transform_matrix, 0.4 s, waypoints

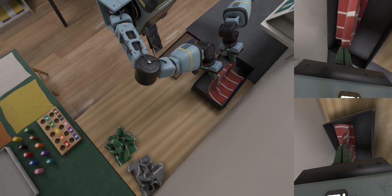R 567 -50 152, 54 14 -83, -84 1 -54, 2. L 573 134 130, 54 13 -83, -84 1 -54, 2. Base. Camera 607 -602 1004, -23 23 -94, 70 71 0
right matrix: 0.067 -0.839 0.541 0.567 -0.990 0.012 0.141 -0.050 -0.124 -0.545 -0.829 0.152; gripper: 0.002
left matrix: 0.057 -0.840 0.539 0.573 -0.992 0.013 0.125 0.134 -0.113 -0.542 -0.833 0.130; gripper: 0.002
base: 0.000 0.000 0.000

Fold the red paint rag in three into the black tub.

right matrix: 0.068 -0.835 0.546 0.575 -0.989 0.015 0.146 -0.049 -0.131 -0.550 -0.825 0.150; gripper: 0.004
left matrix: 0.056 -0.844 0.534 0.576 -0.991 0.017 0.130 0.134 -0.119 -0.537 -0.835 0.126; gripper: 0.000
